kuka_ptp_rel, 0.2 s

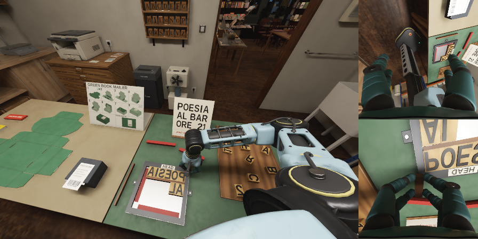R joints 54 61 -82 128 61 -83 21, 337 -194 72, 0 -1 -100, 68 73 -1, 13, tips 19 -12 131, 19 17 131, -19 15 131, -19 -14 131. L joints 94 119 -71 117 -57 109 -36, 245 433 349, 0 -39 -92, 72 -64 27, 112, tips 19 66 131, 19 -66 131, -19 -66 131, -19 66 131. Torso joints 800. Base. Camera 126 -34 654, 65 -30 -70, -42 -91 0

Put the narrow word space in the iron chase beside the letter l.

R: PTP_REL {A1 0.30, A2 -12.01, A3 -1.98, A4 -3.48, A5 -2.52, A6 -3.51, A7 4.91}
R: GRIP(0.0)
L: PTP_REL {A1 0.00, A2 0.06, A3 -0.04, A4 0.05, A5 -0.01, A6 -0.04, A7 -0.04}
